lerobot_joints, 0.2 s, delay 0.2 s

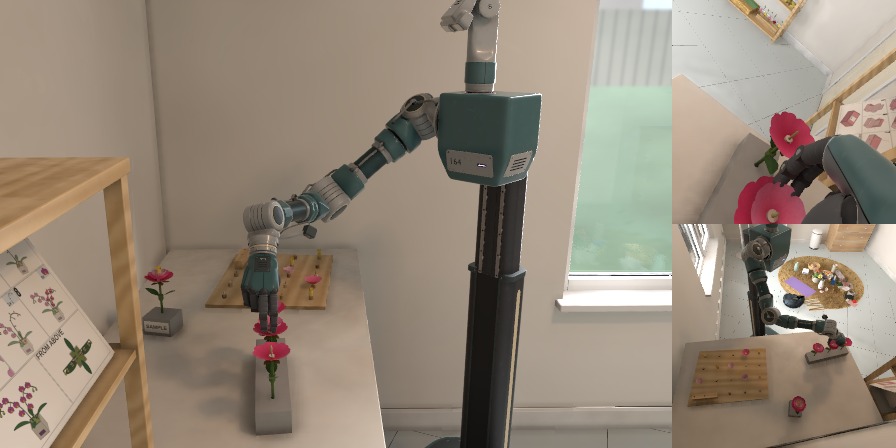R joints 46 24 -38 70 58 -65 -27, 658 -91 171, 0 0 -100, 67 75 0, 46, tips 14 16 124, 24 78 126, 6 77 125, -10 43 56, -22 42 51. Torso joints 847. Base. Camera 1376 856 727, -67 -69 -28, -72 69 0
{"j1.pos": 45.7, "j2.pos": 23.5, "j3.pos": -38.2, "j4.pos": 69.7, "j5.pos": 57.8, "j6.pos": -64.7, "j7.pos": -27.5, "grip.pos": 48, "thumb_x.pos": 14.4, "thumb_y.pos": 16.1, "thumb_z.pos": 124.3, "index_x.pos": 24.1, "index_y.pos": 77.9, "index_z.pos": 125.6, "middle_x.pos": 5.7, "middle_y.pos": 77.0, "middle_z.pos": 125.3, "ring_x.pos": -10.1, "ring_y.pos": 42.8, "ring_z.pos": 56.0, "little_x.pos": -22.1, "little_y.pos": 42.2, "little_z.pos": 50.8, "t1.pos": 847.3, "forward.pos": 0.0, "left.pos": 0.0, "turn_left.pos": 0.0}

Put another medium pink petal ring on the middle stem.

{"j1.pos": 45.6, "j2.pos": 23.6, "j3.pos": -38.2, "j4.pos": 69.9, "j5.pos": 57.8, "j6.pos": -64.7, "j7.pos": -27.3, "grip.pos": 52, "thumb_x.pos": 14.6, "thumb_y.pos": 14.1, "thumb_z.pos": 124.4, "index_x.pos": 24.2, "index_y.pos": 80.1, "index_z.pos": 125.7, "middle_x.pos": 5.7, "middle_y.pos": 79.2, "middle_z.pos": 125.5, "ring_x.pos": -10.2, "ring_y.pos": 43.1, "ring_z.pos": 55.9, "little_x.pos": -21.7, "little_y.pos": 42.2, "little_z.pos": 50.7, "t1.pos": 847.3, "forward.pos": 0.0, "left.pos": 0.0, "turn_left.pos": 0.0}
